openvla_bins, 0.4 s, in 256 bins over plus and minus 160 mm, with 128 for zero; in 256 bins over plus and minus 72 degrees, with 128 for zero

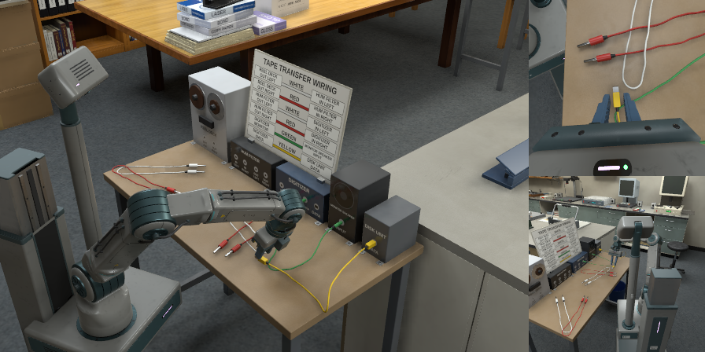R -2 209 1654, -29 60 74, 72 -38 58, 24. Base. Camera 1086, -1 -85 -53

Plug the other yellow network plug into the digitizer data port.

125 138 136 132 126 131 55 128 128 128
